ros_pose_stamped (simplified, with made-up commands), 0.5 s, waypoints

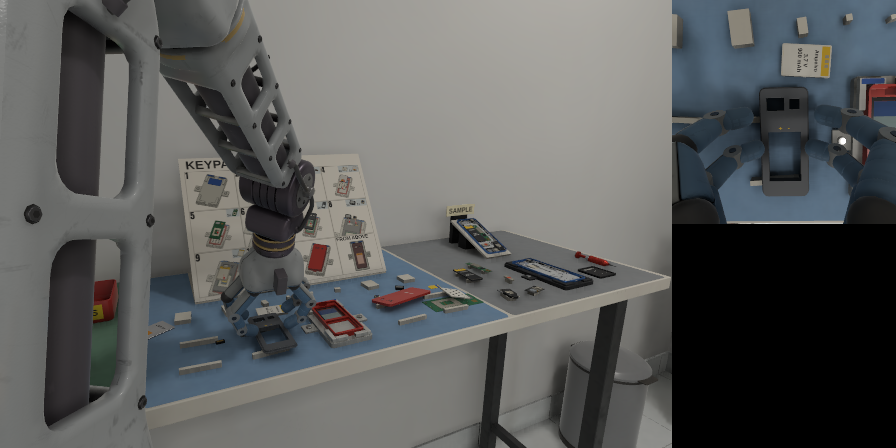R 784 166 21, 23 25 -94, 73 -69 0, 54, tips 18 -34 134, 18 35 135, -18 28 134, -18 -28 134. Base. Camera 279 -164 323, 90 37 -23, 38 -92 0
pose: {position: {x: 0.7842, y: 0.1657, z: 0.0212}, orientation: {x: -0.904, y: -0.390, z: -0.159, w: 0.071}}
gripper: {position: 0.0535}
thumb: {thumb_x: 0.0184, thumb_y: -0.0345, thumb_z: 0.1338}
index: {index_x: 0.0184, index_y: 0.0351, index_z: 0.1350}
middle: {middle_x: -0.0184, middle_y: 0.0283, middle_z: 0.1343}
ring: {ring_x: -0.0184, ring_y: -0.0278, ring_z: 0.1345}
base: {forward: 0.0000, left: 0.0000, turn_left: 0.000}

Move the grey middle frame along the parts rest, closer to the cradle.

pose: {position: {x: 0.7845, y: 0.1656, z: 0.0188}, orientation: {x: -0.904, y: -0.391, z: -0.160, w: 0.071}}
thumb: {thumb_x: 0.0184, thumb_y: -0.0345, thumb_z: 0.1348}
index: {index_x: 0.0184, index_y: 0.0346, index_z: 0.1344}
middle: {middle_x: -0.0184, middle_y: 0.0358, middle_z: 0.1351}
ring: {ring_x: -0.0184, ring_y: -0.0361, ring_z: 0.1349}
base: {forward: 0.0000, left: -0.0001, turn_left: 0.000}
